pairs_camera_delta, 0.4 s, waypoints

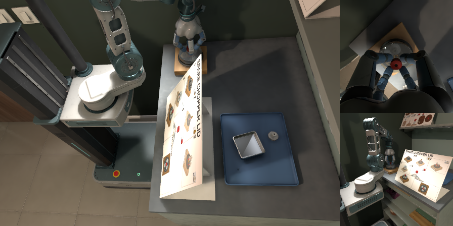R 89 -289 990, 13 48 87, 9 86 -50, 33, tips 0 -26 157, 26 0 158, 0 25 158, -25 0 158. Base. Camera 828, -13 -49 -86

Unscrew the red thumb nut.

position x=+0 y=+0 z=-1 grip=-21 thumb thumb_x=+0 thumb_y=+6 thumb_z=-2 index index_x=-9 index_y=+0 index_z=-2 middle middle_x=+0 middle_y=-10 middle_z=-3 ring ring_x=+10 ring_y=+0 ring_z=-3 | base forward=+0 left=+0 turn_left=+0.0
